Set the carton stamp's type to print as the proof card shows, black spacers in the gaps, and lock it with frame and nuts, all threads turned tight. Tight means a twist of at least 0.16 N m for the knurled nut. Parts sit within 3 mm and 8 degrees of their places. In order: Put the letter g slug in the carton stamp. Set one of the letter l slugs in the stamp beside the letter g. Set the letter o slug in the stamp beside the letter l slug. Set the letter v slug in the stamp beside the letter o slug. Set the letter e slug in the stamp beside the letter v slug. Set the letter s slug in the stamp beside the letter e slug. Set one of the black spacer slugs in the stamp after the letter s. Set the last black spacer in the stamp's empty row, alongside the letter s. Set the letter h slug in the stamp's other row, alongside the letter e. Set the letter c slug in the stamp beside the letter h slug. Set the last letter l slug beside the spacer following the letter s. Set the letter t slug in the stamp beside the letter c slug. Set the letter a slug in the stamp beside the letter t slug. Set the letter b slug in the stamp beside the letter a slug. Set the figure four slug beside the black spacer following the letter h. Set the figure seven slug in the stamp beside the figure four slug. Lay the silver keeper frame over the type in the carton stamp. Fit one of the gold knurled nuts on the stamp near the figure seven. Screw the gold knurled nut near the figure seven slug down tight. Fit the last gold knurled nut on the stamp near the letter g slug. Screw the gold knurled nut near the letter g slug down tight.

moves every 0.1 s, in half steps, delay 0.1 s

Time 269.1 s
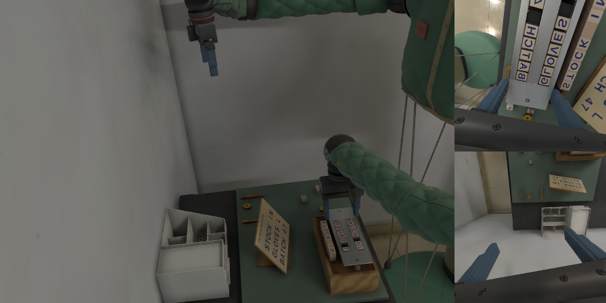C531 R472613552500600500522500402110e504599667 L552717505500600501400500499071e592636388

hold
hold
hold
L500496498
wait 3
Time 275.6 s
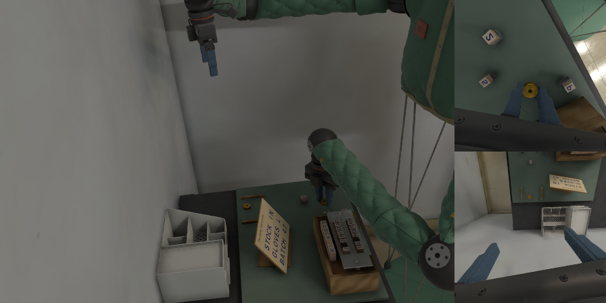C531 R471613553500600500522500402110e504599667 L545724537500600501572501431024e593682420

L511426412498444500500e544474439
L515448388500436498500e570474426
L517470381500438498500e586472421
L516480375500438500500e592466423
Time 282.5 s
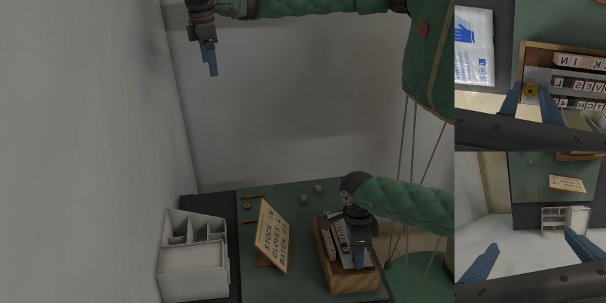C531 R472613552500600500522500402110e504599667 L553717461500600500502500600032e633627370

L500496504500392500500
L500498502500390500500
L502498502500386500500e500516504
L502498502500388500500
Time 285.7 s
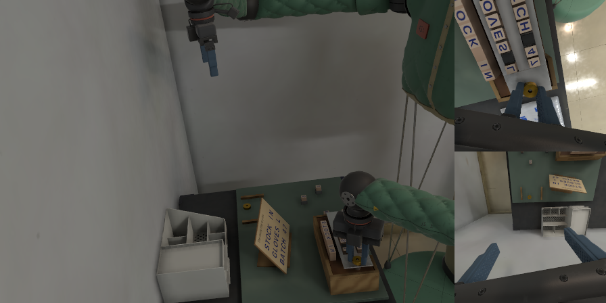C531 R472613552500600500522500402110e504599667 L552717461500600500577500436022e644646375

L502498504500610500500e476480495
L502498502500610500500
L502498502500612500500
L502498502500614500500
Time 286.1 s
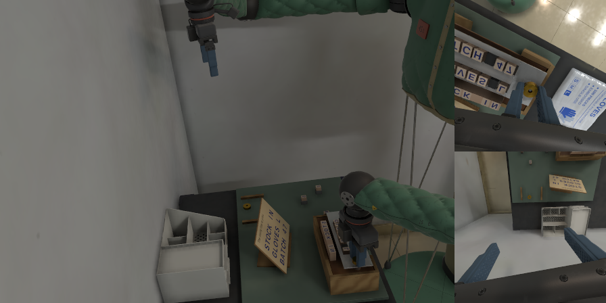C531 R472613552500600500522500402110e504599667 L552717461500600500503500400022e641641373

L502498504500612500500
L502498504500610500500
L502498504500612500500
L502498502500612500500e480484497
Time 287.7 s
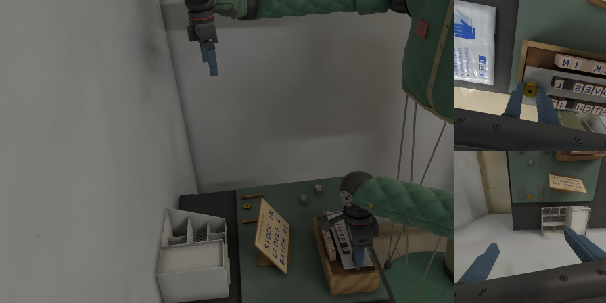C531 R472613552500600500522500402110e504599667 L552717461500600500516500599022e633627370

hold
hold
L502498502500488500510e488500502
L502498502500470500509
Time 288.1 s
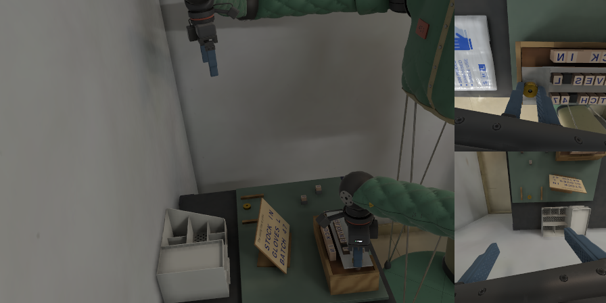C531 R472613552500600500522500402110e504599667 L552717461500600500519500598022e633627370

L502498502500436500500
L502498504500404500500
L500496504500388500500
L500498502500390500500
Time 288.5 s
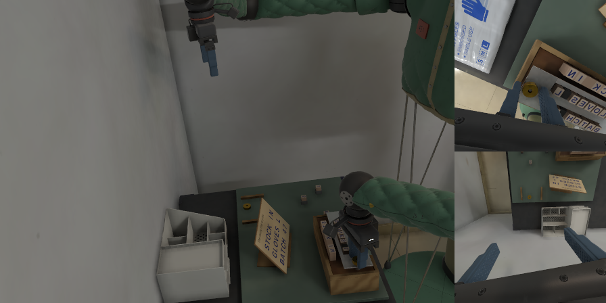C531 R472613552500600500522500402110e504599667 L553717461500600500453500588031e634630371

L502498502500390500500
L502498502500390500500e498514504
L500496502500386500500
L500496502498386500500
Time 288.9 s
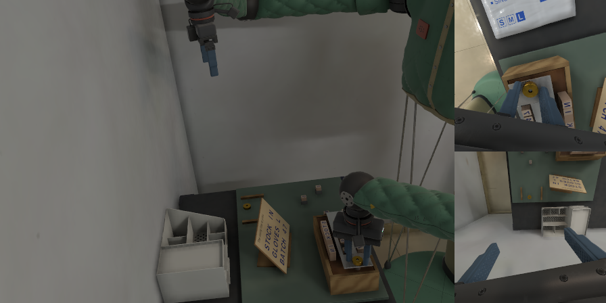C531 R472613552500600500522500402110e504599667 L552717461500600501406500534031e636632371

L502498502500390500500
L502498502500388500500
L502498502500388498500
L502498502500388500500e498520508
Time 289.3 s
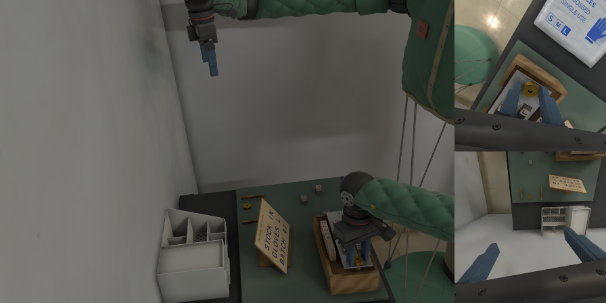C531 R472613552500600500522500402110e504599667 L552717461500600501418501443031e638637372

L502498502500386500500
L500496502500386500500
L502496502500388500500
L502496502500388500500
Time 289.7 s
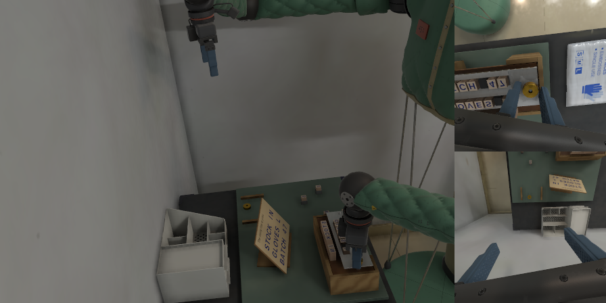C531 R472613552500600500522500402110e504599667 L552717461500600501490501400031e641641373

L502498502500388500500e500522510
L500498504500388500500
L500498502500386500500
L502498502500390500500
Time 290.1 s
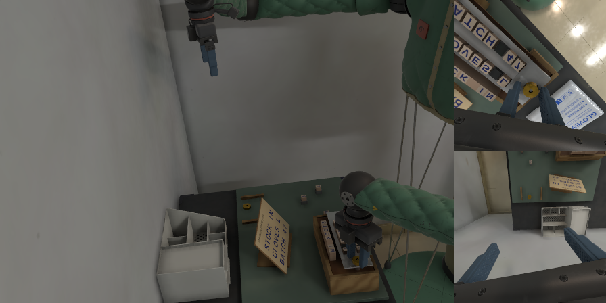C531 R472613552500600500522500402110e504599667 L552717461500600501568501427031e643645375

L502498502500386500500e504526512
L502498502500390500500
L502496502500388500500
L502498502500388500500
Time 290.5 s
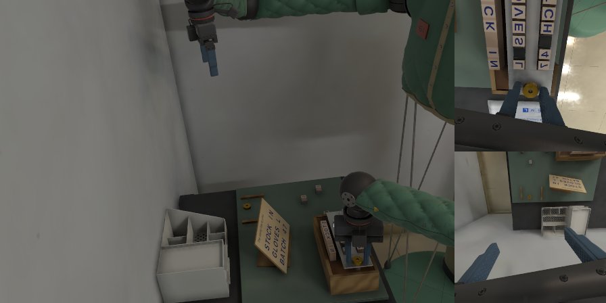C531 R472613552500600500522500402110e504599667 L553717461500600501600500505031e646650377

L500498502500394500482e502530514
L502498502498438500500
L500496502498494500500
L502496502500550500500
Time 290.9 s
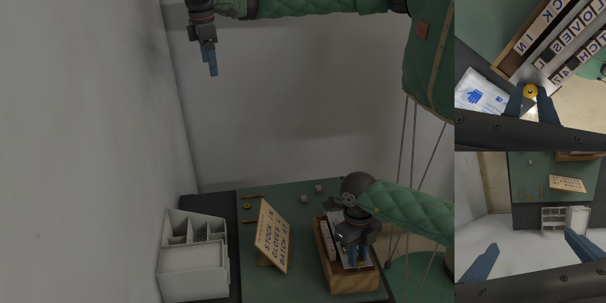C531 R472613552500600500522500402110e504599667 L552718461500600500586500551023e647654378

L502496502500592500500
L502496502500610500500
L502496502500612500500e478476491
L502496502500612500500
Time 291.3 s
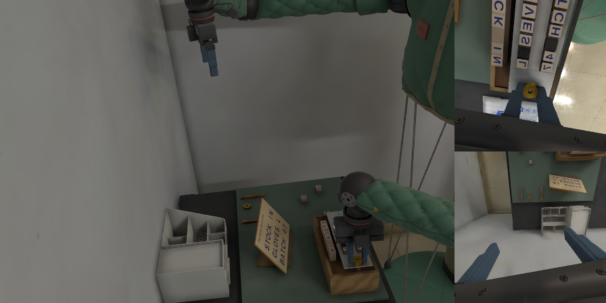C531 R472613552500600500522500402110e504599667 L553718461500600500599500484023e646650377

L500496502500610500500
L500496502500612500500
L500496502500612500500
L502496502500612502500e480478495
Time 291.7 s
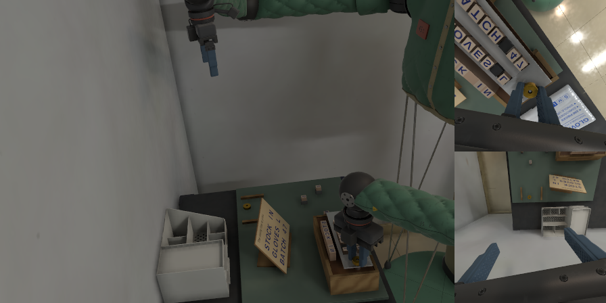C531 R472613552500600500522500402110e504599667 L553718461500600500544500410022e642644374

L500496502500610502500
L502496502500612500500
L500496504500612500500
L500496504500612500500
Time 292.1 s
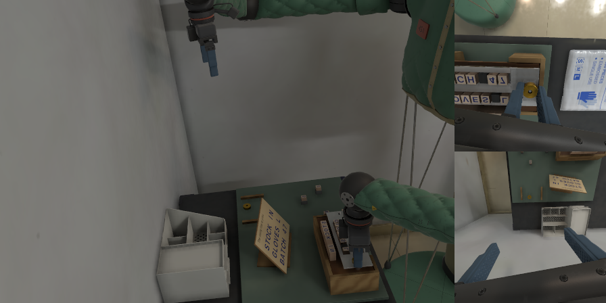C531 R472613552500600500522500402110e504599667 L553718461500600500472500404022e640640373

L500496504500612500500
L502496504500610500500e480484497
L502496504500614500500
L502496504500612500500
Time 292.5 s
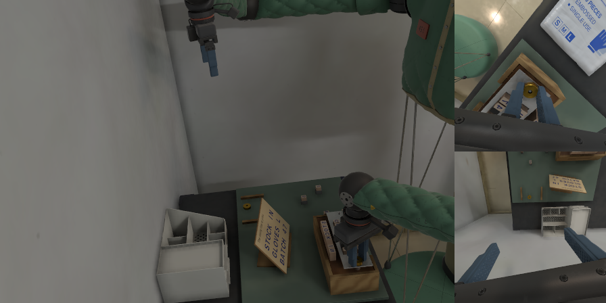C531 R472613552500600500522500402110e504599667 L552718461500600500405500469022e637635372

L502496504500612502500
L502496504500612500500
L502496504500612500500
L502496504502612500500e482484499
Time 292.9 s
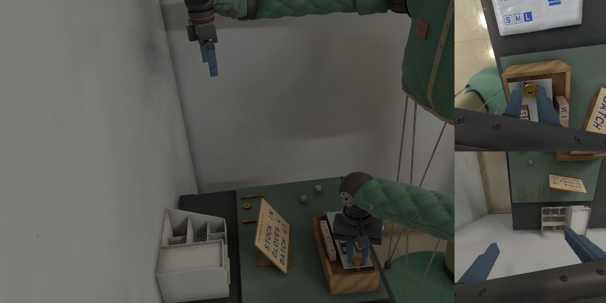C531 R472613552500600500522500402110e504599667 L552718461500600500414500551022e635632371

L502496504502612500500
L502496504500610500500
L502496504500610500500
L502498504500610500500
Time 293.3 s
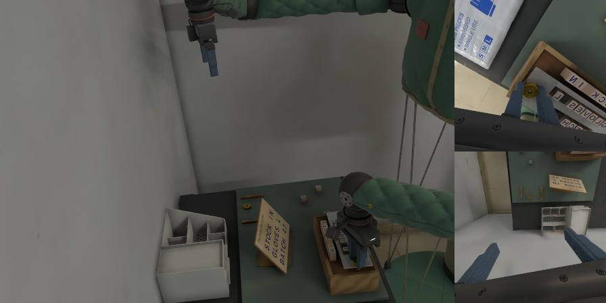C531 R472613552500600500522500402110e504599667 L552718461500600500483500599022e633629370

L502496502500582500500
L502496502500536500500
hold
hold
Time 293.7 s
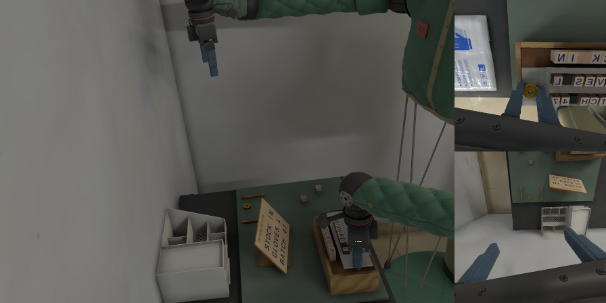C531 R472613552500600500522500402110e504599667 L552718461500600500520500598022e632627370

L502496502500488500510e490500502
L502496502500470500509
L502496502500436500500
L502498502500404500500
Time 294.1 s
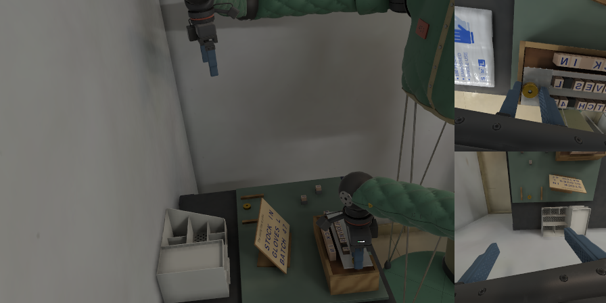C531 R472613552500600500522500402110e504599667 L552718461500600500493500600031e633628370

L502498502500392500500
L502498502500390500500e498516504
L502498504500386500500
L500496504500388500500
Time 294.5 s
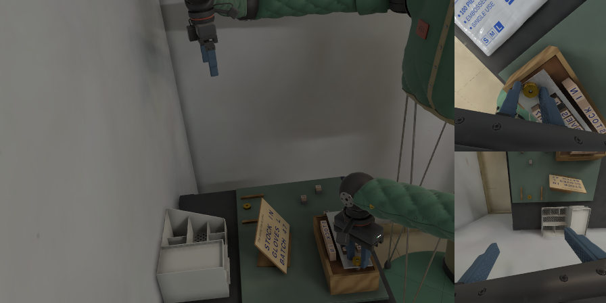C531 R472613552500600500522500402110e504599667 L553718461500600500421500561031e635631371

L502496502500390500500
L502498500498388500500
L502498502498386500500
L500498502500390500500e498516506
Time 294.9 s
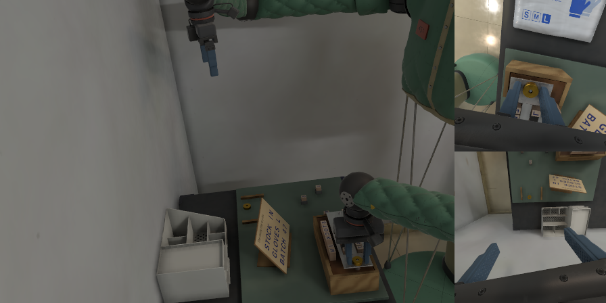C531 R472613552500600500522500402110e504599667 L553718461500600500402500481031e637635372

L500498502500388500500
L502496502500388500500
L502498502500388500500
L502498502500390500500
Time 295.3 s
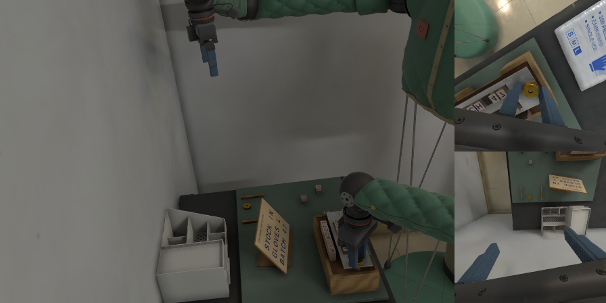C531 R472613552500600500522500402110e504599667 L553718461500600500441500419031e639637372

L502498504500386500500
L502496504500388500500e500520508
L500496502500390500500
L500498502500386500500
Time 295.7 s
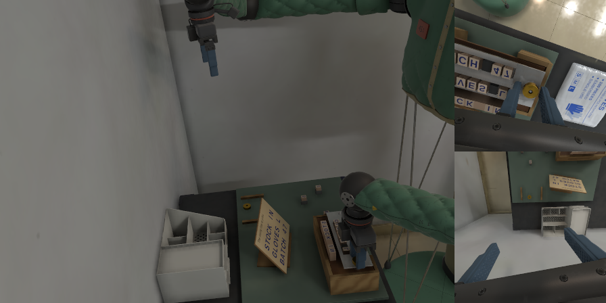C531 R472613552500600500522500402110e504599667 L552718461500600500533500406031e642642374

L502498502500390500500
L502496502500388500500
L502496502500388500500e504524510
L502498502500388500500
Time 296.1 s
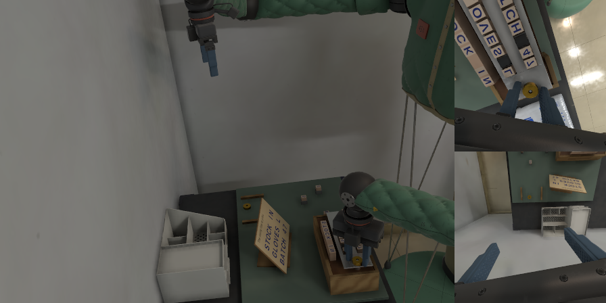C531 R472613552500600500522500402110e504599667 L553718461500600501593500462031e644647376

L500498502500388500500
L502498502500390500500
L502498502500392500482e504530514
L502498502498438500500
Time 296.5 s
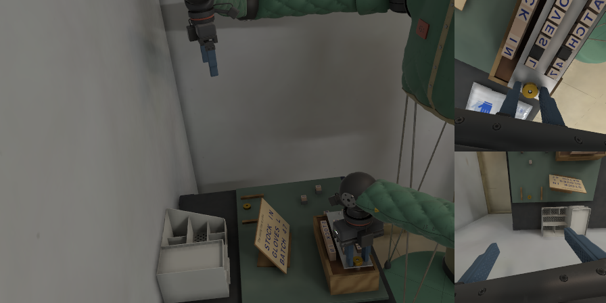C531 R472613552500600500522500402110e504599667 L553718461500600501590500544031e647653378

L500496502498494500500
L500496502500550500500
L500496502500592500500
L500496502500610500500
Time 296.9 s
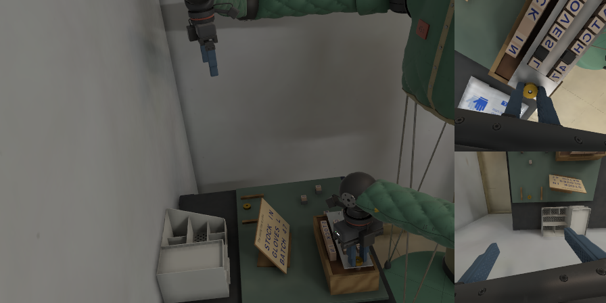C531 R472613552500600500522500402110e504599667 L553718461500600500596500527022e647653378

L502496502500610500500e480476491
L502496502500610502500
L502496502500614500500
L502496502500610500500
